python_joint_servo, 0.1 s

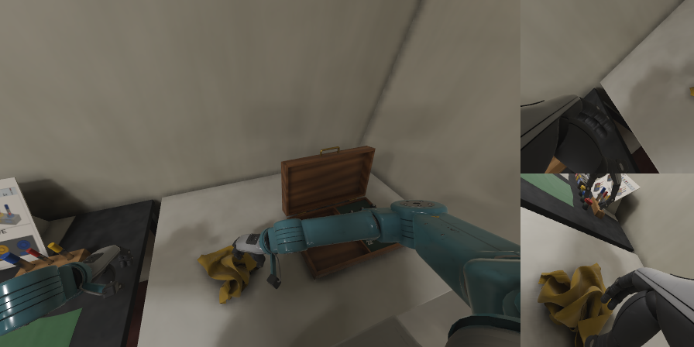R joints 53 42 -84 122 28 -57 42, 369 -68 886, 0 0 -100, 71 71 0, 50, tips 15 14 124, 24 79 125, 7 80 125. L joints 71 68 -97 128 27 -62 79, 417 271 929, 0 0 -100, -100 0 0, 43, tips 15 -18 124, 24 -76 125, 7 -76 125. Torso joints 374. Base. Camera 128 -26 1440, 73 -23 -64, -31 -95 0
right.servo_j([0.922, 0.733, -1.474, 2.124, 0.489, -0.997, 0.735])
right.gripper.move(0.050)
right.move_thumb(0.015, 0.014, 0.124)
right.move_index(0.024, 0.079, 0.125)
right.move_middle(0.007, 0.080, 0.125)
left.servo_j([1.240, 1.191, -1.688, 2.232, 0.469, -1.073, 1.377])
left.gripper.move(0.043)
left.move_thumb(0.015, -0.018, 0.124)
left.move_index(0.024, -0.076, 0.125)
left.move_middle(0.007, -0.076, 0.125)
torso.move(0.374)
base.move(0.000, 0.000, 0.000)

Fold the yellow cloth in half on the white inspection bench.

right.servo_j([0.890, 0.724, -1.494, 2.071, 0.449, -0.947, 0.733])
right.move_index(0.024, 0.079, 0.126)
left.servo_j([1.239, 1.191, -1.688, 2.231, 0.468, -1.073, 1.378])
left.move_middle(0.007, -0.075, 0.125)
